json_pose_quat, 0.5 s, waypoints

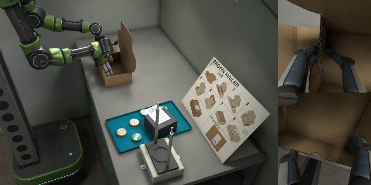R 457 -68 843, 8 10 -99, 33 -94 -7, 126, tips 0 -78 144, 12 74 146, -12 72 147. L 549 55 822, 35 15 -93, -2 -99 -17, 0, tips 0 6 143, 12 -8 145, -12 -6 146. Base. Camera 175 -1364 1814, 28 70 -66, 93 -37 0
{"right": {"position": [0.457, -0.068, 0.843], "rotation": [0.042, -0.984, -0.168, -0.050], "gripper": 0.126, "thumb": [0.000, -0.078, 0.144], "index": [0.012, 0.074, 0.146], "middle": [-0.012, 0.072, 0.147]}, "left": {"position": [0.549, 0.055, 0.822], "rotation": [0.080, -0.981, 0.027, -0.175], "gripper": 0.000, "thumb": [0.000, 0.006, 0.143], "index": [0.012, -0.008, 0.145], "middle": [-0.012, -0.006, 0.146]}, "base": [0.000, 0.000, 0.000]}

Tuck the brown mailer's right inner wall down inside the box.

{"right": {"position": [0.450, -0.091, 0.838], "rotation": [-0.006, -0.954, -0.298, -0.038], "gripper": 0.105, "thumb": [0.000, -0.062, 0.146], "index": [0.012, 0.059, 0.146], "middle": [-0.012, 0.060, 0.147]}, "left": {"position": [0.542, 0.059, 0.804], "rotation": [0.080, -0.984, 0.030, -0.158], "thumb": [0.000, -0.016, 0.130], "index": [0.012, 0.015, 0.134], "middle": [-0.012, 0.015, 0.135]}}
